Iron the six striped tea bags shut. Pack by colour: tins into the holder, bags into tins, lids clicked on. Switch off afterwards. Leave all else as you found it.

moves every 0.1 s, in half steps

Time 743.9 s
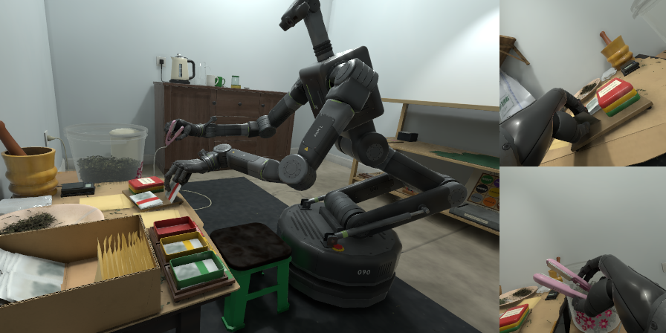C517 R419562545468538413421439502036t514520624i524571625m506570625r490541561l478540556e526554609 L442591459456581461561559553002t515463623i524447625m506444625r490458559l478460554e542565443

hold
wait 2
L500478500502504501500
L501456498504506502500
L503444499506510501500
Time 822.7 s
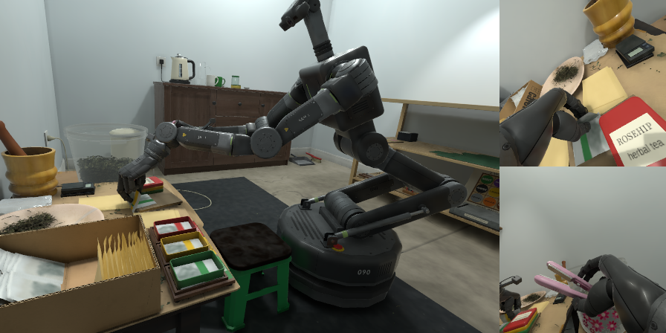C517 R419562545474530408421439502036t513520624i524572625m506571625r490541561l479540555e524555604 L417594440496600496575506566001t515463624i524446626m507447625r490458559l479459554e517546453

L502472501503504504500
L504452500503506506500
L509438505506510510500
L515434510507516516500e526522464
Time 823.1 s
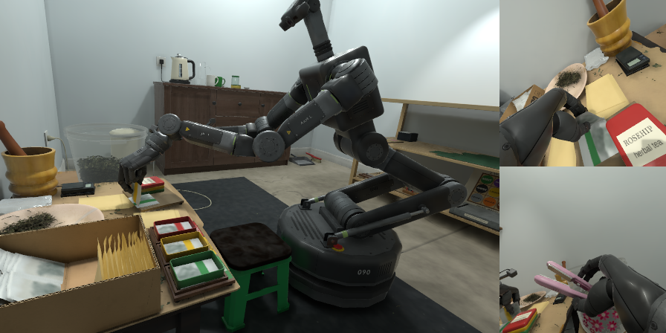C517 R419562545474530408421439502036t513520624i524572625m506571625r490541561l479540555e524555604 L418585441491600499578507562001t515462624i524447625m507447625r490458559l479459554e520549451

L521432516510522519500e532522442
L524428522512524520500e533516431
L527428526513526521500e532514442
R501500485 L527428526513526521500e529512459
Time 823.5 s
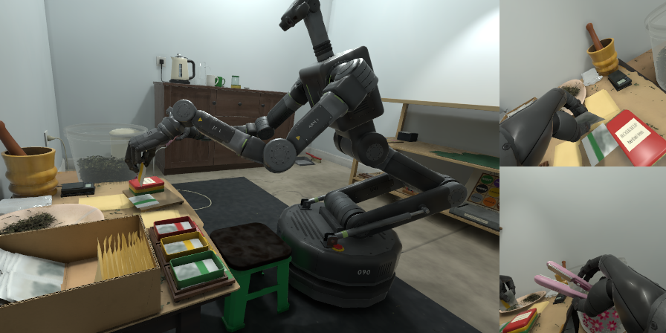C517 R419562545474530408421439502036t513520624i524572625m506571625r490541561l479540555e524555604 L422569446477597509586516549001t515462624i524447625m507447625r490458559l479459554e527553439

R502500451 L527426526514526524500
R503502424 L527428526514526524500
R503500415 L529434530513526521500
R502500417 L531438531513526521500
